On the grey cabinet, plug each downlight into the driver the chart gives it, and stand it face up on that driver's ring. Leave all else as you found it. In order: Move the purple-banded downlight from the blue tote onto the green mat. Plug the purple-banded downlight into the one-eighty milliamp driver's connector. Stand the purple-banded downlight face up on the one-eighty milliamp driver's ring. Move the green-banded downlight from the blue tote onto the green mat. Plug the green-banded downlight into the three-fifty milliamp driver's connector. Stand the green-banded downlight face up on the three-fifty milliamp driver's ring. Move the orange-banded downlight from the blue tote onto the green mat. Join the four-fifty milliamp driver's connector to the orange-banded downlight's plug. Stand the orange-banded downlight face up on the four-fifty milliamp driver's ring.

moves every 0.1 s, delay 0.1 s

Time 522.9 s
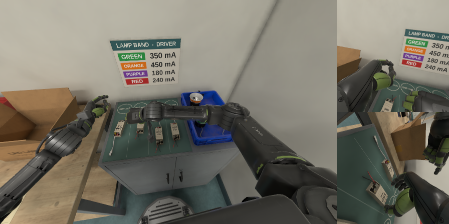C546 R458620350496582557400500493063t515508624i521586626m503585625r487585622l473588609e559581324 L431595346545558568560537429000t533422595i529390621m505460564r490462559l478463554e381602238 E489546

R501463493t500484500r500516499e498482505
R501468493t500490499r500511499l500508496e498485504
R501477494i500502500e498488503
R501484496e499492502
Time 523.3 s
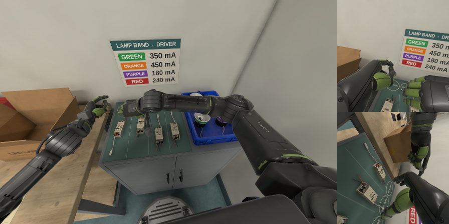C546 R458607347496582557400500493096t515491624i521602626m503604625r487603621l472602603e559574326 L431595346545558568560536429000t533422595i529390621m505460564r490462559l478463554e381602238 E489546

R502492498e499496501
Re500497501
hold
R501499499
